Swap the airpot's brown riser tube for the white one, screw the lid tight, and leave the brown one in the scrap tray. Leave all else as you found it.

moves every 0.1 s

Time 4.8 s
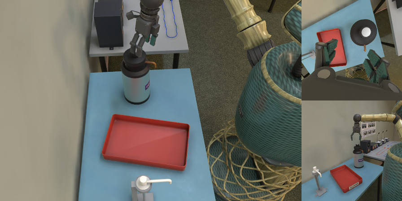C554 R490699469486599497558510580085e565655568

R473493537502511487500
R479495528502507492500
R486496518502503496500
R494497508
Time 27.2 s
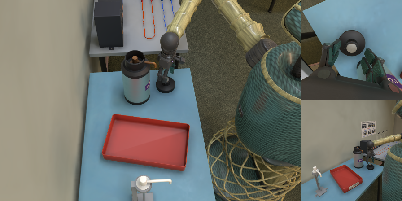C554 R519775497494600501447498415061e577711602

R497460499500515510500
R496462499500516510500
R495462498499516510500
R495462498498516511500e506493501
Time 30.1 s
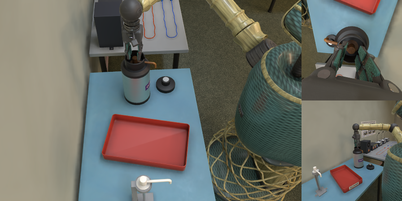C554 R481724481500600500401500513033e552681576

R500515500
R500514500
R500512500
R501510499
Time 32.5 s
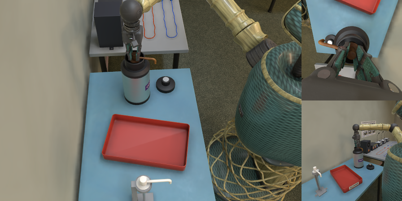C554 R481724482500600500401500513022e553681576

R500498500
R500502500
hold
hold
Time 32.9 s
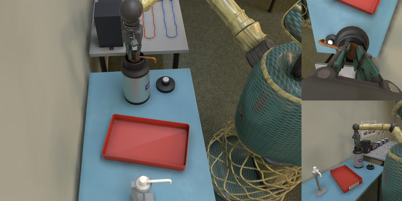C554 R481723482500600500401500513022e553681576

hold
R500491499
R500480499
R500464499500502500500
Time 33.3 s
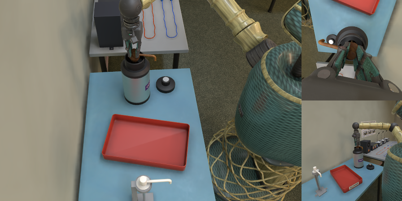C554 R481718482500600500401500513022e553679575

R500452499500505500500
R500445499501509500500e502480489
R500443499501512500500e503477487
R500443499501514500500e504474485
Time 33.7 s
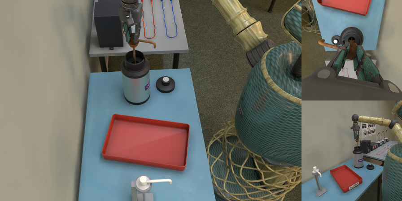C554 R481695482500600500404500527022e554670571

R500442500500515500500e509468483
R500442499500515500500e510467481
R500443498501515501500
R500445497501515504500
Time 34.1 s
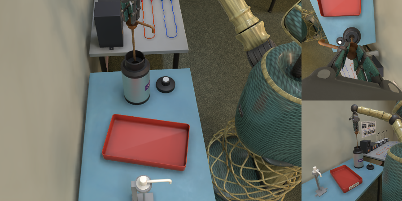C554 R481670481500600500412500548022e558657563

R501448492500515507500
R507461478498514510500
R511478463497514513500
R512499456496513513500
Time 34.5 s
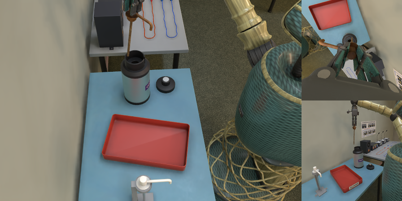C554 R484656470484599498426489566022e563647557

R513513454495513513500
R512526458493513511500e504499503
R512534461491513509500
R511541465491513504500
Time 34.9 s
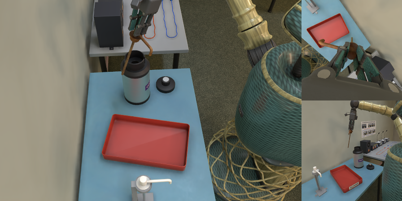C554 R489668453469595493443487581022e565644556

R511546467493513501500
R510548469494514500500
R509549471495514502500
R509550472497515506500
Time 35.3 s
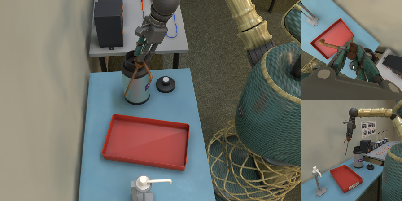C554 R493688440465593493461492592022e563643553

R509549472500515509500
R509548471500515510500e494484470
R509548471500514511500e492484464
R509549473500514511500
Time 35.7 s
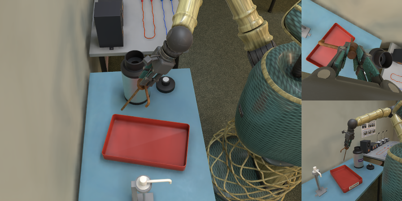C554 R497709427450587502484488598021e561636540

R509548473500514512500
R510548472499514513500
R509548471499514513500
R509547472500512512500e484491430
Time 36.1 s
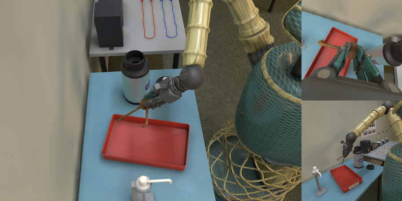C554 R501729415437576513507489599021e557628514

R508544474500509510500e483498433
R507534481500505507500e487502451
R505521488e490503471
R503510495e495503488
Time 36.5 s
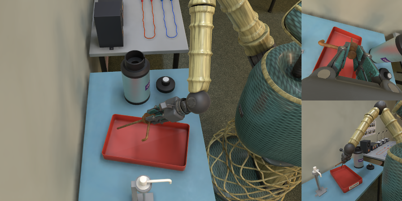C554 R503742408432571518515489598021e552628492

R501503498
hold
hold
R501508500
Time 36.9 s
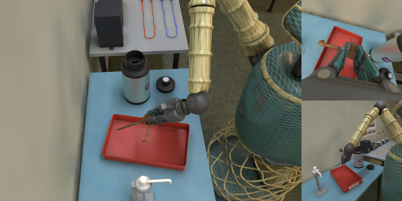C554 R503743408432571518515490598021e551628491

R502518500
R505530500
R510537499
R517538499
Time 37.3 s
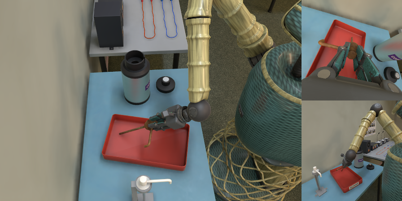C554 R506756408431570518515490598021e546632484

R523537499
R524540500
R521542501
R518543503
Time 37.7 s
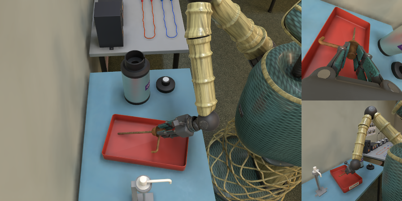C554 R515772408429567518515489598023e542637470

R517541502
R512536502
R509530502
R506523502
